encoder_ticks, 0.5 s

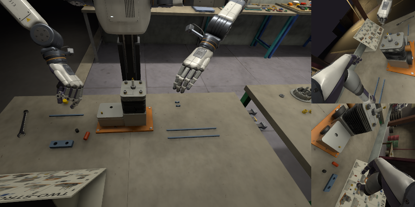R joints 124 35 -147 110 55 -24 15, 593 -193 223, 47 -37 -80, 34 91 -22, 19, tips 15 23 124, 15 70 125, 6 43 74, -10 40 66, -21 40 59. L joints 103 70 -110 109 101 -35 -13, 547 253 272, 12 -12 -98, -69 70 -17, 96, tips 15 19 119, 21 -112 121, 4 -112 122, -12 -113 118, -28 -111 98. Torso joints 728. Base. Camera 993 80 626, -69 10 -72, 9 99 5
3453,2443,381,3300,2672,1776,2219,19,15,23,124,15,70,125,6,43,74,-10,40,66,-21,40,59,3221,2850,800,3291,3199,1647,1901,96,15,19,119,21,-112,121,4,-112,122,-12,-113,118,-28,-111,98,728,0,0,2048

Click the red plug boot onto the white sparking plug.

3415,2418,457,3254,2934,1557,1973,19,15,23,124,15,70,125,6,43,74,-10,40,66,-22,40,59,3220,2849,799,3291,3198,1648,1901,96,15,19,119,21,-112,121,4,-112,122,-12,-113,118,-28,-110,98,729,0,0,2048
